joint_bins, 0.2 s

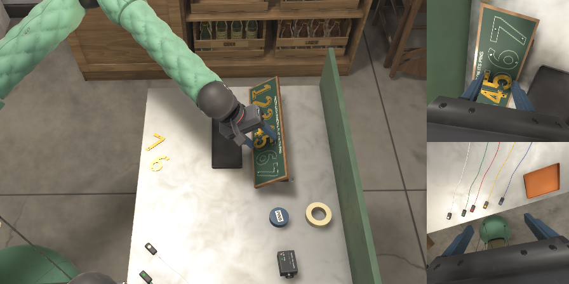R joints 108 51 -84 117 -71 102 -111, 635 -199 179, 0 0 -100, 0 -100 0, 110. L joints 117 53 -117 103 74 -61 -30, 895 333 62, 57 4 -82, -82 -7 -57, 59. Torso joints 454. Camera 852 -358 1071, -7 55 -83, 100 8 -3

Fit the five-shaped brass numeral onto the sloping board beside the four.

128 128 128 128 128 128 128 255 127 128 128 127 128 128 128 103 128
